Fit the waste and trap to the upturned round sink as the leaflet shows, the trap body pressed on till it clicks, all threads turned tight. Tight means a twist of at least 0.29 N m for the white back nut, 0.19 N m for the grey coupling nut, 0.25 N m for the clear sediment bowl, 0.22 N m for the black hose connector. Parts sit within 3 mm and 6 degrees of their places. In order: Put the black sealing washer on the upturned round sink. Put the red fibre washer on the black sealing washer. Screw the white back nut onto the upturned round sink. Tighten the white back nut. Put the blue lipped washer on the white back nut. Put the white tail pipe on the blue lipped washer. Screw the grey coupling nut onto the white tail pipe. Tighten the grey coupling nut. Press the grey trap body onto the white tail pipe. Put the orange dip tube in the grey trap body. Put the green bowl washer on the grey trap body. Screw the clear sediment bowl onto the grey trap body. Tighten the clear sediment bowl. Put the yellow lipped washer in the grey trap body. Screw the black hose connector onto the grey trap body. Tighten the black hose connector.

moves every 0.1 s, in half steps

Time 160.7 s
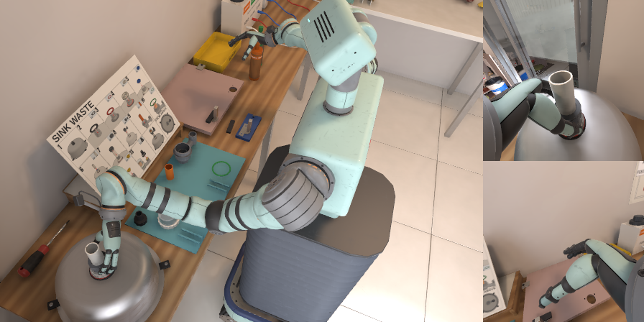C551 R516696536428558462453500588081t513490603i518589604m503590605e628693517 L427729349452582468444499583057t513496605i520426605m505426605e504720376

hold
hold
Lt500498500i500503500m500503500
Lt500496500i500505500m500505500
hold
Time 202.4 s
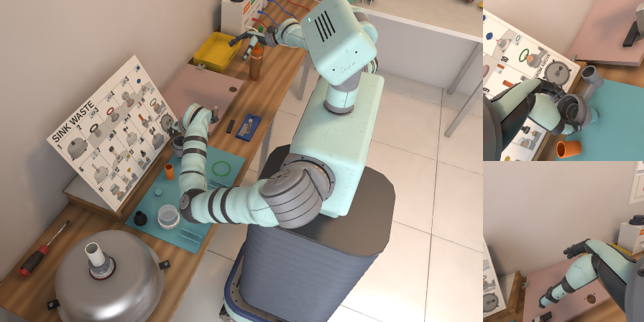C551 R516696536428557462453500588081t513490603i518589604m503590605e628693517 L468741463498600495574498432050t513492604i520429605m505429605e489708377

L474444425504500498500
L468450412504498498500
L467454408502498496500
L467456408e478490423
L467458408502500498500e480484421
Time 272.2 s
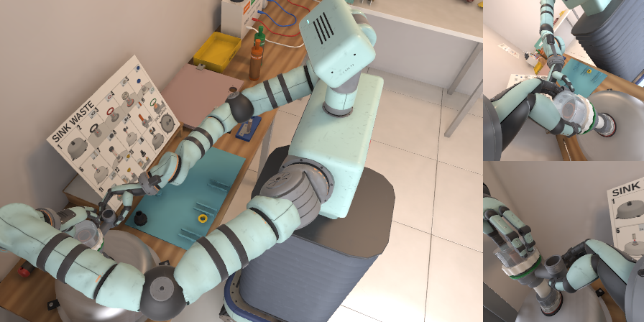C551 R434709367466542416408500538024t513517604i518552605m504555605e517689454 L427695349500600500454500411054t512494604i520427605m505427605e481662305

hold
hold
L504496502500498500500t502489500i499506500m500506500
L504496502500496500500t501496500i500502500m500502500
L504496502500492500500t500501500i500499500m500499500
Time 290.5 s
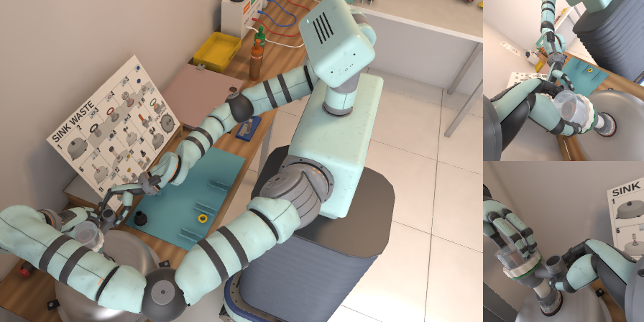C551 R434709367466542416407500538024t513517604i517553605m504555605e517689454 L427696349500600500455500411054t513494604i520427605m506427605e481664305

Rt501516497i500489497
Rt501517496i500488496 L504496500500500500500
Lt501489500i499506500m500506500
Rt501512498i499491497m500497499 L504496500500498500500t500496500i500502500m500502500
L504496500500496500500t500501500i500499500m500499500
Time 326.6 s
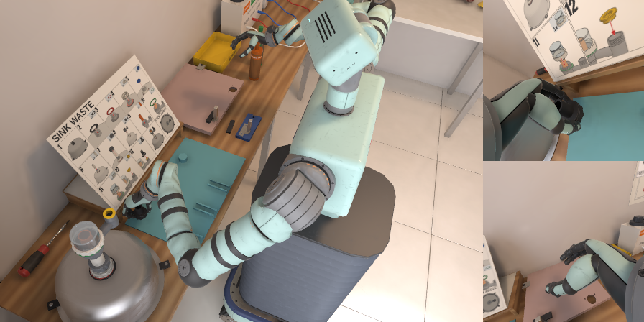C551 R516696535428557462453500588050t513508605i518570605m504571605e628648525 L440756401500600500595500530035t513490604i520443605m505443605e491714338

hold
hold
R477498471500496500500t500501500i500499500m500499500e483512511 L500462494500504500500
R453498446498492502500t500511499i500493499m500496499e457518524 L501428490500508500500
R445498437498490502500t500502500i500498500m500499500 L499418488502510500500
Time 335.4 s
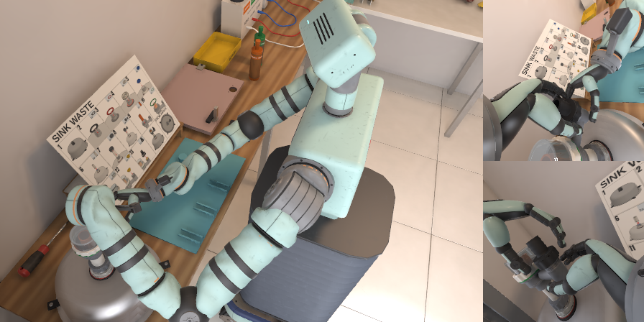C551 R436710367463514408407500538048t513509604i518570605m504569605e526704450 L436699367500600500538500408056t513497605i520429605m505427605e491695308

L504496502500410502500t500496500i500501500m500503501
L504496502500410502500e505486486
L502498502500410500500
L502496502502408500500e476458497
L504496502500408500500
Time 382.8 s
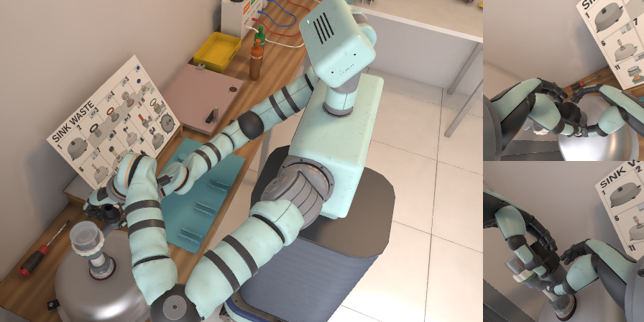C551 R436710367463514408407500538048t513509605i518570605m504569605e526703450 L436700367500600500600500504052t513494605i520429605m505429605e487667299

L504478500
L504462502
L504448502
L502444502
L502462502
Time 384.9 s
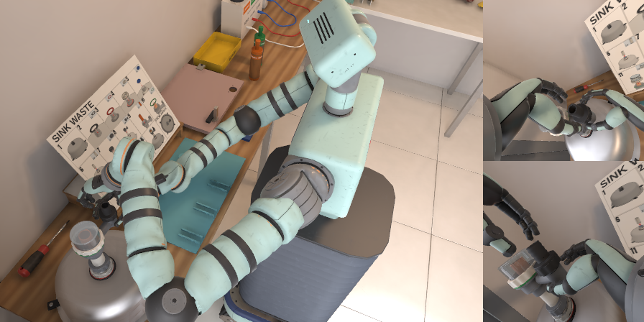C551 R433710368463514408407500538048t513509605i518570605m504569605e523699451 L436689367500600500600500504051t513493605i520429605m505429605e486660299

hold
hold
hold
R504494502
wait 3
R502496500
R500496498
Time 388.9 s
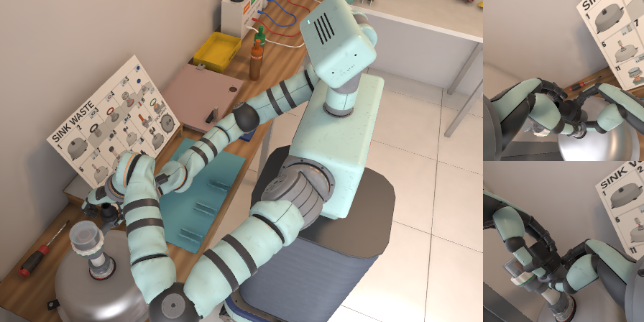C551 R434709368463514408407499537022t513514605i517549605m503549606e522698453 L435700367500600500600500504050t513492605i520429605m505429605e486667300

R498496506m501483491
hold
hold
hold
Lt500496500i500506500m500505500
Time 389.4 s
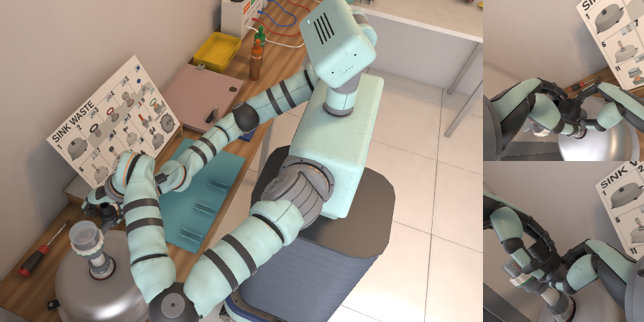C551 R434709368463515408407500537022t513515604i518549606m502550606e522698453 L435700368500600500600500504050t513492605i520429605m505429605e486667300

hold
Lt500496500m500505500
Lt500496500i500505500m500505500
Lt500496500i500505500m500505500
Lt500496500i499500500m500501500
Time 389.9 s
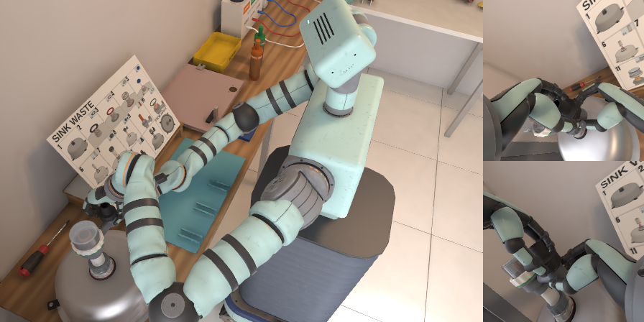C551 R434709368463515408407500537022t513515604i518549606m502550606e522698453 L435700368500600500600500504038t513487605i520436605m505436606e486667300

Lt500496500m500499500
Lt500496499i499503500m500503499
Lt500488498i499508499m500509498
Lt501480495i499513498m500513496
Rt505546478i498470482m502482490 Lt501478494i499513497m500513496
Lt501477494i499513497m500513496
Lt501478494
hold
L502496502500502500500
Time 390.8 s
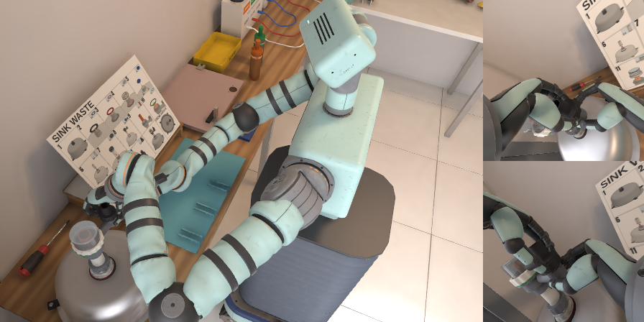C551 R434709368463515408407500537022t513515604i518549606m504550606e522698453 L435700368500600500600500504034t513484604i520438605m506437605e486667300

L502496502500506500500
L504496502500512500500
L504496502500518500500e511510491
L504496502500522500500
L504496502500524500500
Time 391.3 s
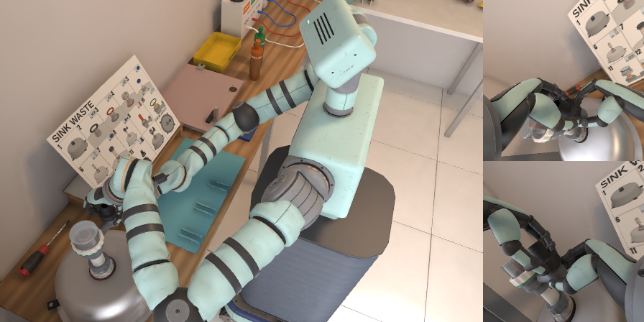C551 R434709368463515408407500537022t513515604i518549605m504550606e522698453 L435700367501600500599499490034t517484604i519437605m505438605e488668298

L504496502500520502500
Lt495478494
hold
hold
L504496504500514500500t493478494m500511497
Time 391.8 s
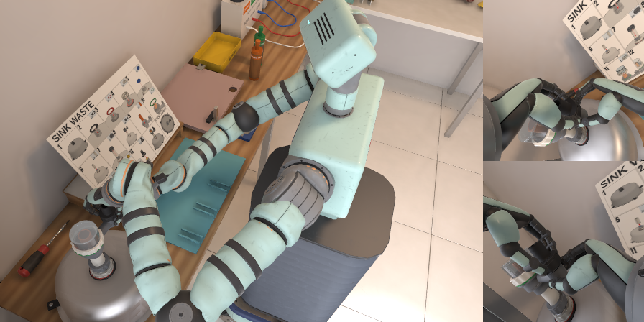C551 R434709368463515408407500537022t513515604i518549605m504550606e522698453 L435700367500600500599500484034t518484604i520437605m505438605e490668297

L504496504500524500500
L504496502500528500500t492478494i500512498
L502496502500528500500
L502496502500518500500
L504496504
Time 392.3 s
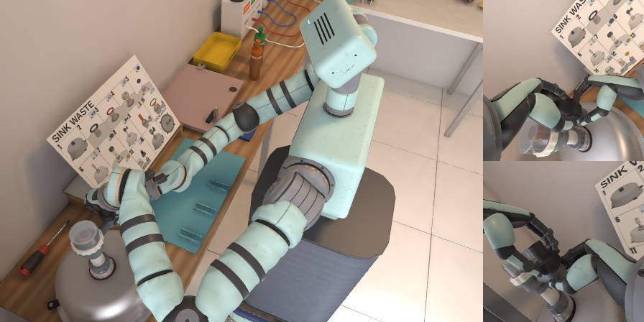C551 R434709368463515408407500537022t513515604i518549605m504550606e522698453 L435700367500600500593500464033t516484604i521437605m504439605e492669295

hold
Lt492478494
Lt493474492i498515497m501512496
Lt494470490i498517496m501514495
Lm501515495
L504496504500506500500t494469489
L504496504500510500500
L504496504500518500500
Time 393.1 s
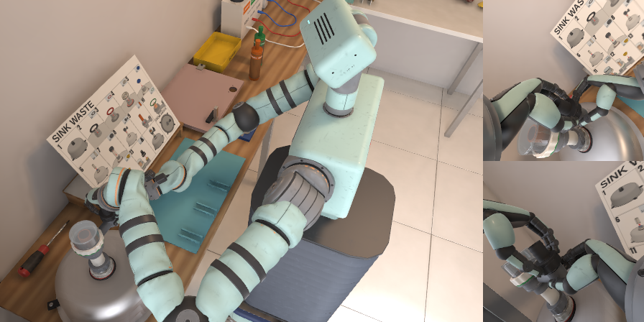C551 R434709368463515408407500537022t513515604i518549605m504550606e522698453 L435700367500600500592500461033t515484604i521438605m503439605e492669294

L504496504500524500500
R500496506 L504496504500524500500
L504496504500524500500e504514500
hold
L504496506500508500500
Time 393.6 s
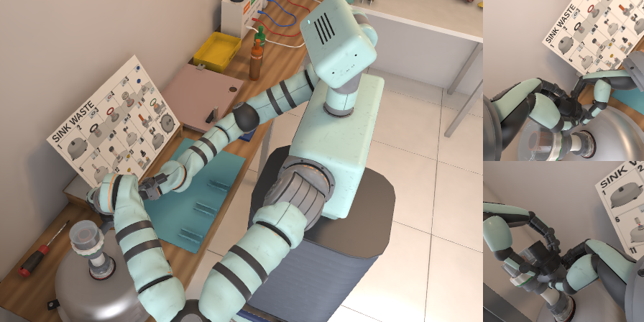C551 R434710368463515408407500537022t513514604i518548605m504549606e522698453 L435700367500600500584500446032t510483604i521437606m503440605e494670294

L504496506
Lt500471490i497518495m502514495
Lt500477494i498514497m501510497
Lt500492499i499505499m501504499
Lt500501500i501500500m499500500
Lt500501500i501499500m500499500
Lt500501500i500498500m500498500
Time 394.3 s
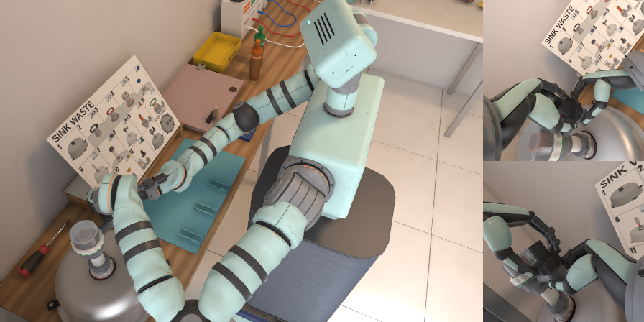C551 R434710368463515408407500537022t513514604i518549605m504549606e522698453 L435700367500600500583500445036t509486604i521436606m503438606e493671294

Lt500501500i500497500m500498500
Lt501505500i500495500m500495500
Lt503509500i500493500m501490500
Lt503507500i499495500m502492499
Lt503503500m502496500
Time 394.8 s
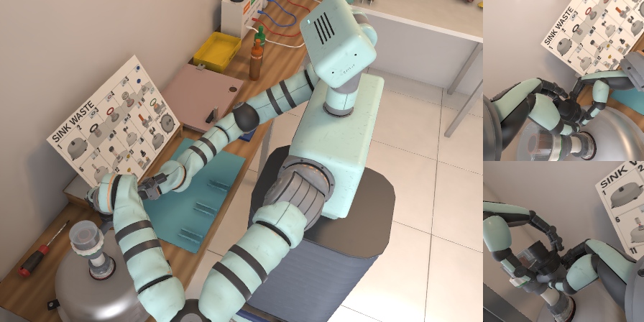C551 R433709368463515408407500537022t513515604i518549605m504549606e522698453 L435700367500600500583500444051t511493604i521429606m504429606e494671294

hold
Lt501499500m501501500
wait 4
L504492502
L504478502
L502462502
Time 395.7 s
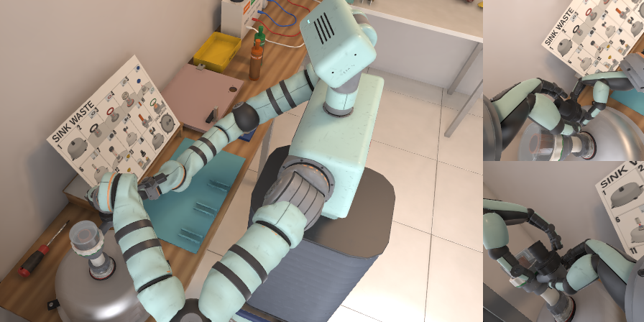C551 R433709368463515408407500537022t513515604i518549605m504549606e522698453 L435698367500600500583500444051t512493604i520429606m506429605e493669294

L502448502
L502444502
L502462502
hold
L504494502
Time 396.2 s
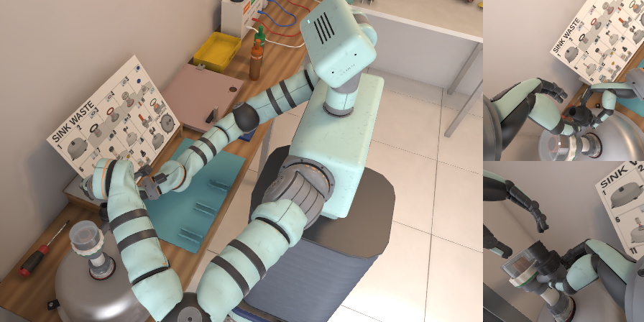C551 R433709368463514408407500537022t513515604i518549605m504549606e522698453 L435689368500600500583500444051t512493604i520429606m506429605e492663294

hold
Rt503539486i498477488m500486493 L504494500
Rt500514498i499492497m500495498 L514480495502500504500
Rt500499500i500501500m501500500 L531466490505500510500
Rt500499500m501501500 L551470481507500518500e558478457
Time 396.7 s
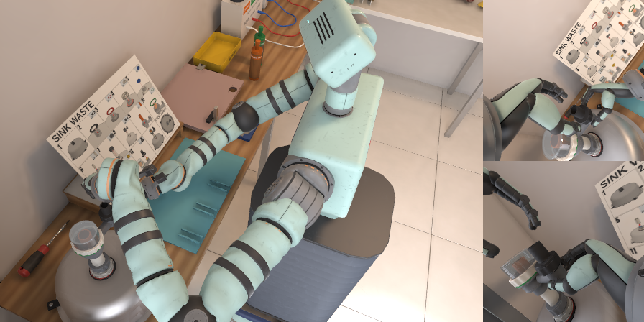C551 R433709368463514408407500537024t513513605i518549606m503550606e522698453 L437686367498600501583503444051t512493604i520429606m506429605e496660291

Rt500499500i500502500m501502500 L569478476509500522500e575508450
Ri500502500m500503500 L577482474511500525500e578554454
R504496504t500498499i500507499m500507499 L576486472511500525500e576584468
R507494514t500496499i500513499m500513499 L563486473509500522500e573572476
R511492523t500491499i500518500m500517499 L543490480505498516500e570502471
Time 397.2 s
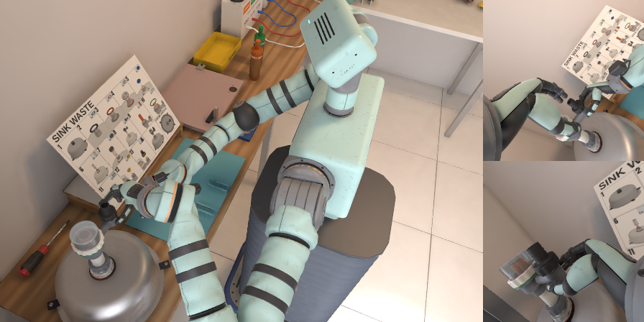C551 R434709370462515408407500538035t513509604i518556605m504557605e522698454 L456680359473596512579529446051t512493604i520429606m506429605e517673281

R509494518t500489500i500519500m500519500 L522494493e541466480
Rt500493500m500513500 Le510480495
Rt500499501
Rt500502500
hold
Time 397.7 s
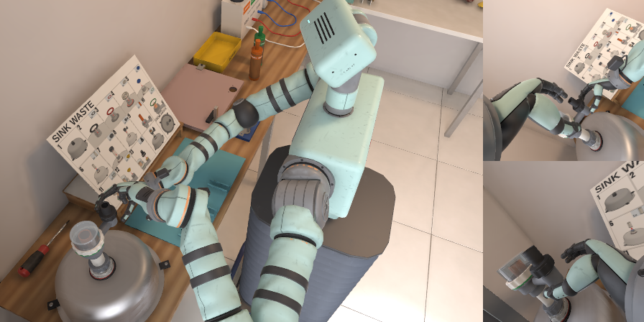C551 R434709372463514408407500538062t513501604i518575605m504576605e522699457 L458680358470595512579531447051t512493604i520429606m506429605e522668278

hold
R515492527t500501500e498498534
R525488553
R533484568504500498500e510506581
R538484576510500495500e518510585
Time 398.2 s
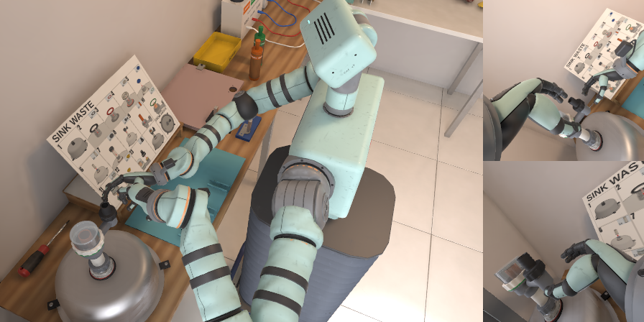C551 R438707381462516409408500538060t513503604i518575605m504576605e522699469 L458680358470595512579531447051t512493604i520429606m506429605e522668278

R542482578514498495500e524510583
R542482574514498495500e528508576
R539482568512498495500e525500567
R533486556512498495500
R518490533
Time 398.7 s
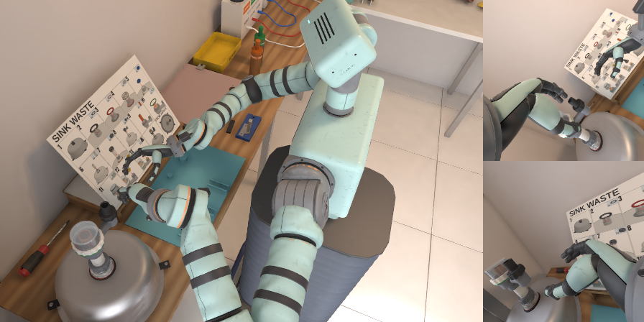C551 R448704401464530412408500538060t513503604i518575605m504576605e529700490 L458680358470595512579531447051t512493604i520429606m506429605e522669278

R507494510
hold
R502496500500500500500
hold
hold
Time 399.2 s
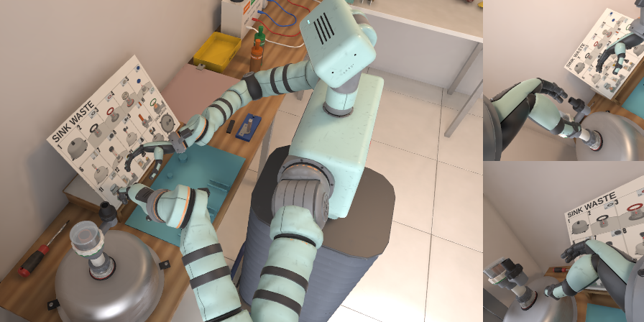C551 R449704402464531412407500538060t513503604i518575605m504576605e529699491 L458680358470595512579531447051t512493604i520429606m506429605e522668278

R504498502
hold
hold
hold
hold
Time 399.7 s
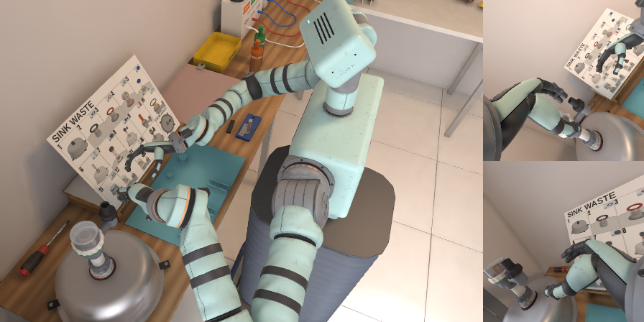C551 R449704402464531412407500538060t513503604i518575605m504576605e529700491 L458680358470595512579531447051t512493604i520429606m506429605e522668278

hold
hold
hold
hold
hold
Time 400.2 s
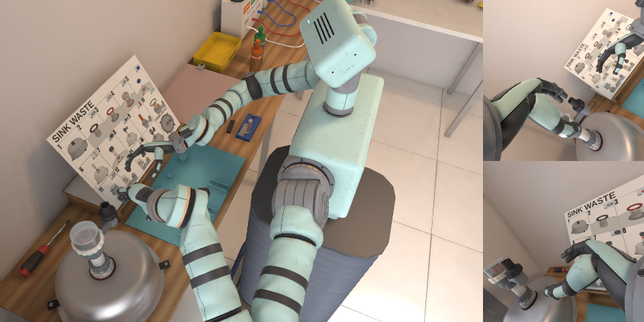C551 R449704402464531412407500538060t513503604i518575605m504576605e529700491 L458680358470595512579531447051t512493604i520429606m506429605e522668278

done
